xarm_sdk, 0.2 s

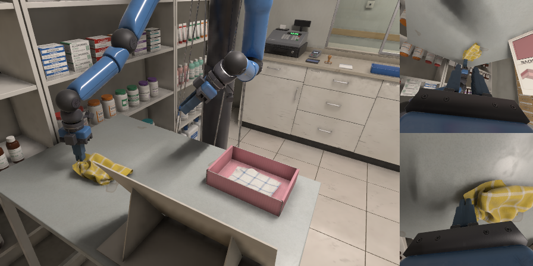R 614 -198 867, 1 0 -100, -43 90 0, 2. L 396 118 1068, 37 -60 -71, 85 53 0, 27. Base. Camera 1089 553 1439, -76 -41 -50, -50 87 4
right.set_servo_cartesian([614.1, -198.2, 866.7, -179.7, 0.4, -154.8])
right.set_gripper_position(18)
left.set_servo_cartesian([395.6, 117.7, 1068.2, 179.8, 44.8, 121.9])
left.set_gripper_position(242)
base.move(0.0, 0.0, 0.0)

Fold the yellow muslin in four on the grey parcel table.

right.set_servo_cartesian([615.0, -198.3, 866.2, -179.7, 0.4, -154.8])
right.set_gripper_position(0)
left.set_servo_cartesian([396.3, 117.5, 1067.8, 179.9, 44.8, 121.9])
base.move(0.0, 0.2, 0.0)
